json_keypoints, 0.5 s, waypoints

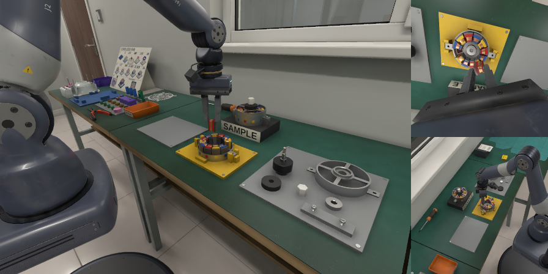R 486 38 109, 0 0 -100, -67 74 0, 23. Base. Camera 174 -464 343, 44 78 -45, 85 -52 -6
{"arm": {"points": [485.9, 37.1, 229.5, 500.3, 21.8, 109.4, 471.7, 53.5, 109.5]}, "base": [0.0, 0.0, 0.000]}

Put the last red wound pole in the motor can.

{"arm": {"points": [490.4, -29.3, 219.5, 494.7, -37.9, 99.5, 485.1, -20.4, 99.5]}}
